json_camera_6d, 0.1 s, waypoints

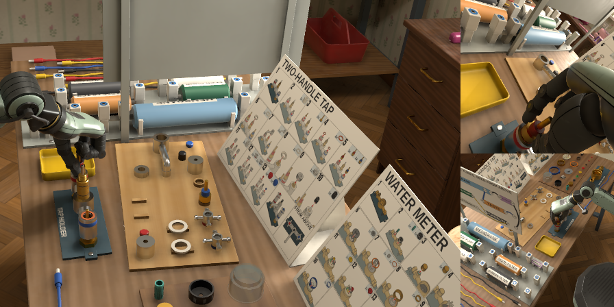R -321 24 1428, -6 81 59, 66 -41 63, 0, tips 5 42 148, 34 68 150, 8 54 84, -13 50 74. Base. Camera 929, 9 -83 -55
{"arm": {"position": [-0.321, 0.024, 1.428], "rotation": [-0.751, -0.421, 0.509, 0.658, -0.411, 0.631], "gripper": 0.000, "thumb": [0.005, 0.042, 0.148], "index": [0.034, 0.068, 0.150], "middle": [0.008, 0.054, 0.084], "ring": [-0.013, 0.050, 0.074]}, "base": [0.000, 0.000, 0.000]}

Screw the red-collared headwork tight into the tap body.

{"arm": {"position": [-0.321, 0.024, 1.428], "rotation": [-0.751, -0.421, 0.509, 0.658, -0.411, 0.631], "gripper": 0.000, "thumb": [0.021, 0.052, 0.145], "index": [0.027, 0.057, 0.144], "middle": [0.009, 0.054, 0.083], "ring": [-0.013, 0.050, 0.073]}, "base": [-0.001, 0.000, 0.000]}
